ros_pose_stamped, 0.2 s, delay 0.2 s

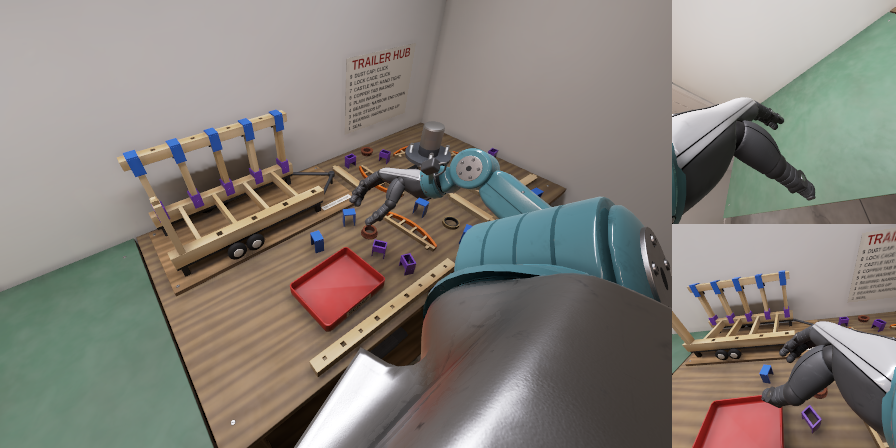R 328 -486 155, 40 62 -67, 82 -57 -3, 58, tips 15 11 124, 21 83 126, 4 83 125. L 471 378 242, 0 0 -100, -100 0 0, 96, tips 15 12 123, 21 -106 124, 4 -106 125. Base. Head -54 44. Camera 98 -67 564, 42 -59 -69, -81 -58 0
right_pose: {position: {x: 0.3279, y: -0.4864, z: 0.1554}, orientation: {x: -0.813, y: -0.419, z: -0.351, w: 0.201}}
right_gripper: {position: 0.0576}
right_thumb: {thumb_x: 0.0149, thumb_y: 0.0106, thumb_z: 0.1245}
right_index: {index_x: 0.0209, index_y: 0.0835, index_z: 0.1256}
right_middle: {middle_x: 0.0037, middle_y: 0.0829, middle_z: 0.1251}
left_pose: {position: {x: 0.4712, y: 0.3778, z: 0.2420}, orientation: {x: 0.707, y: -0.707, z: 0.000, w: 0.000}}
left_gripper: {position: 0.0960}
left_thumb: {thumb_x: 0.0152, thumb_y: 0.0120, thumb_z: 0.1231}
left_index: {index_x: 0.0212, index_y: -0.1057, index_z: 0.1242}
left_middle: {middle_x: 0.0041, middle_y: -0.1062, middle_z: 0.1253}
base: {forward: 0.0000, left: 0.0000, turn_left: 0.000}
head: {pan: -0.949, tilt: 0.760}

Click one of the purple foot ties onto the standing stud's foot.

right_pose: {position: {x: 0.2295, y: -0.5228, z: 0.1019}, orientation: {x: -0.852, y: -0.410, z: -0.290, w: 0.146}}
right_gripper: {position: 0.0580}
right_thumb: {thumb_x: 0.0150, thumb_y: 0.0103, thumb_z: 0.1245}
right_index: {index_x: 0.0209, index_y: 0.0837, index_z: 0.1257}
right_middle: {middle_x: 0.0037, middle_y: 0.0831, middle_z: 0.1251}
base: {forward: -0.0003, left: -0.0001, turn_left: 0.000}
